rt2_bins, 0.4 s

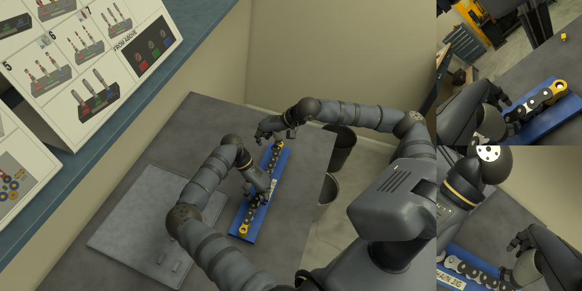R 580 -121 163, 0 0 -100, 82 57 0, 19, tips 15 24 124, 15 70 125, 6 44 74, -10 40 66, -21 39 59. L 461 -2 65, -6 4 -100, 84 54 -3, 19, tips 15 -23 124, 15 -70 125, 6 -43 72, -10 -41 63, -22 -40 57. Base. Camera -44 450 1056, 58 -35 -74, -51 -86 1

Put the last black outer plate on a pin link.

0 128 128 128 128 128 128 207 128 128 128 128 128 128 128 128 128 128 128 128 128 128 128 128 172 179 126 125 129 205 128 128 128 128 128 128 128 128 129 128 129 130 129 128 129 128 128 128
